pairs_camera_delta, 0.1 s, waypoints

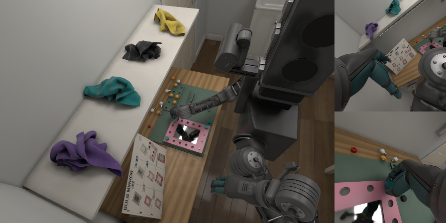R 57 47 1387, 10 54 84, -55 -67 49, 20, tips 14 29 124, 24 64 126, 5 64 125, -11 43 56. L 214 252 617, 11 54 84, 93 25 -28, 96, tips 15 12 123, 21 -106 124, 4 -106 125, -13 -107 122. Base. Camera 1250, -11 -54 -84

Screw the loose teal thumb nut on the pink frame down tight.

R: position x=+0 y=+1 z=+0 rotation rx=-1.3 ry=-6.4 rz=-10.0 grip=+7 thumb thumb_x=+0 thumb_y=-3 thumb_z=+0 index index_x=+0 index_y=+3 index_z=+0 middle middle_x=+0 middle_y=+4 middle_z=+0 ring ring_x=+0 ring_y=+0 ring_z=+0 | L: position x=+0 y=+0 z=+1 | base forward=+0 left=-1 turn_left=+0.0
